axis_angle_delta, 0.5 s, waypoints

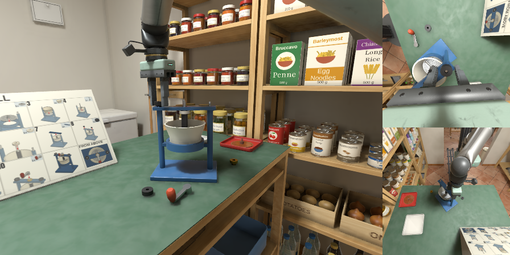R 657 -195 229, 0 0 -100, 100 0 0, 42. Base. Camera 166 212 292, 65 -73 -22, -75 -66 -2

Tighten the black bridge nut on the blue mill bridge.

position: 0.0 0.0 0.0; rotation: 0.00 0.00 1.00 58.4
base: 0.0 0.0 0.0
